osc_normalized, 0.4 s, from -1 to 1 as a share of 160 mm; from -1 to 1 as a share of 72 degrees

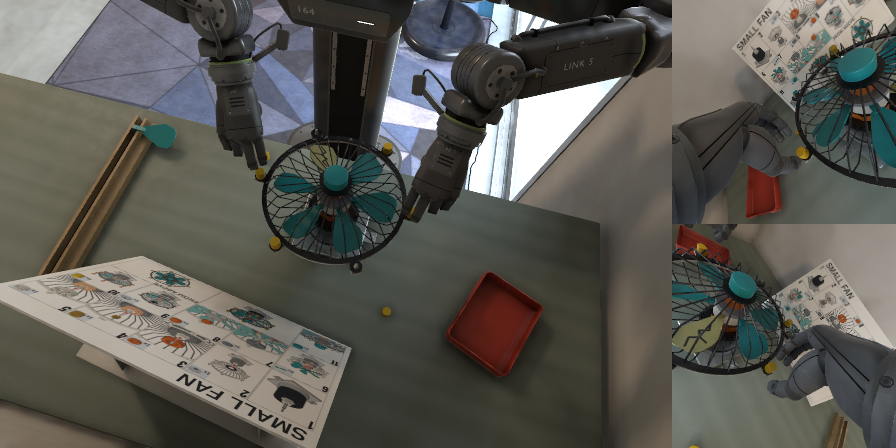R 444 -54 182, -1 0 -100, 92 40 -1, 29, tips 12 19 105, 20 60 105, 5 60 105, -8 34 56, -18 33 50. L 466 213 182, 1 -1 -100, -98 20 -1, 29, tips 13 -19 105, 20 -60 105, 5 -60 105, -8 -34 56, -18 -33 50. Base. Camera 793 144 732, -42 -7 -90, -25 97 4

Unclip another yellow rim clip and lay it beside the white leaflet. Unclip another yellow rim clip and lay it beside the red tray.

[0.065, 0.027, 0.004, -0.003, -0.001, -0.112, 0.28, 0.000, 0.000, 0.000, 0.000, 0.000, 0.000, 0.000, 0.000, 0.000, 0.000, 0.000, 0.000, 0.000, 0.000, 0.000, -0.003, 0.003, 0.000, 0.003, -0.002, 0.007, 0.28, 0.000, 0.000, 0.000, 0.000, 0.000, 0.000, 0.000, 0.000, 0.000, 0.000, 0.000, 0.000, 0.000, 0.000, 0.000, 0.000, 0.000, 0.000]
